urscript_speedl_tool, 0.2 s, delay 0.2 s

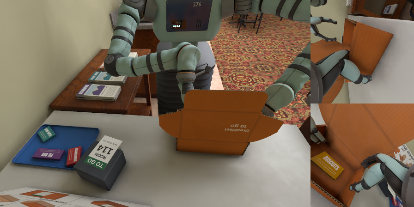R 93 420 421, -1 100 -1, -11 -1 -99, 63, tips 13 2 104, 18 77 105, 3 76 105. L 284 510 358, -6 87 -49, 100 1 -9, 36, tips 13 -16 105, 18 -64 105, 4 -64 105. Base. Camera 1324, -4 66 75, 100 6 0

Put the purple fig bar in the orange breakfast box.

speedl(in_tool([-0.231, 0.018, 0.003, 0.00, 0.00, 0.00]), a=5) # right
rq_move(54) # right
set_thumb([0.000, 0.000, 0.000]) # right
set_index([0.000, 0.000, 0.000]) # right
set_middle([0.000, 0.000, 0.000]) # right
speedl(in_tool([0.000, 0.000, 0.000, 0.00, 0.00, 0.00]), a=5) # left
rq_move(143) # left
set_thumb([0.000, 0.000, 0.000]) # left
set_index([0.000, 0.000, 0.000]) # left
set_middle([0.000, 0.000, 0.000]) # left
set_base([0.000, 0.000, 0.00])
